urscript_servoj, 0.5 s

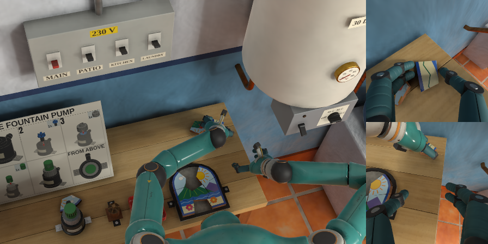R joints 71 63 -83 122 -150 51 -21, 487 -126 75, 60 30 -74, 48 -88 3, 74, tips 0 -46 145, 12 45 146, -12 45 147. L joints 74 14 -71 55 -149 49 -43, 666 -45 21, 68 -17 -72, -39 -91 -16, 50, tips 0 34 145, 12 -33 146, -12 -33 146. Torso joints 485. Base. Camera -480 273 1811, 54 -9 -84, -5 -100 7
servoj([1.2371, 1.1001, -1.4572, 2.1270, -2.6206, 0.8828, -0.3744]) # right
rq_move(105) # right
set_thumb([0.000, -0.046, 0.145]) # right
set_index([0.012, 0.045, 0.146]) # right
set_middle([-0.012, 0.045, 0.147]) # right
servoj([1.2928, 0.2413, -1.2465, 0.9623, -2.5950, 0.8475, -0.7517]) # left
rq_move(153) # left
set_thumb([0.000, 0.034, 0.145]) # left
set_index([0.012, -0.033, 0.146]) # left
set_middle([-0.012, -0.033, 0.146]) # left
set_torso([0.485])
set_base([0.000, 0.000, 0.0000])

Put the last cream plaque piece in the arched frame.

rq_move(104) # right
set_thumb([0.000, -0.047, 0.145]) # right
servoj([1.2934, 0.2415, -1.2463, 0.9615, -2.5944, 0.8475, -0.7523]) # left
rq_move(220) # left
set_thumb([0.000, 0.021, 0.145]) # left
set_index([0.012, -0.020, 0.146]) # left
set_middle([-0.012, -0.020, 0.146]) # left
set_base([0.000, 0.000, 0.0001])
